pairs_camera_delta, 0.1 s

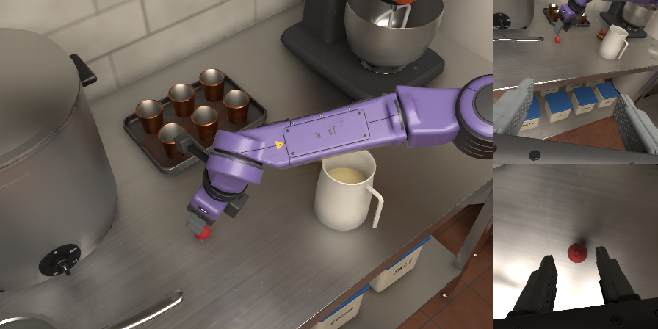R -74 86 920, -30 46 83, 50 -67 55, 46. L 53 347 465, -9 -45 89, 98 -18 1, 94. Camera 825, -3 -65 -76

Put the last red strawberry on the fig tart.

R: position x=-5 y=+16 z=+25 rotation rx=+0.0 ry=+0.1 rz=-0.1 grip=-1 | L: position x=+0 y=+0 z=+0
